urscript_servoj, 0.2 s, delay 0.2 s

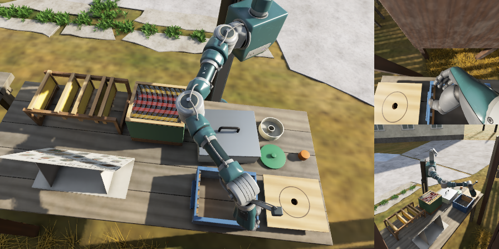R joints 79 57 -73 58 88 -69 68, 671 -395 208, 11 67 -74, 53 -66 -52, 36, tips 15 21 124, 21 72 125, 4 73 125, -13 73 121, -28 75 109. Torso joints 622. Base. Camera 623 -711 1052, -40 29 -87, 51 86 5
servoj([1.3721, 0.9913, -1.2669, 1.0189, 1.5434, -1.2078, 1.1792])
rq_move(159)
set_thumb([0.015, 0.021, 0.124])
set_index([0.021, 0.072, 0.125])
set_middle([0.004, 0.073, 0.125])
set_ring([-0.013, 0.073, 0.121])
set_little([-0.028, 0.075, 0.109])
set_torso([0.622])
set_base([0.000, 0.000, 0.0000])

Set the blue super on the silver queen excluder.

servoj([1.3344, 1.0706, -1.3281, 1.0855, 1.3731, -1.0733, 0.8040])
set_torso([0.623])
set_base([0.000, 0.000, 0.0001])
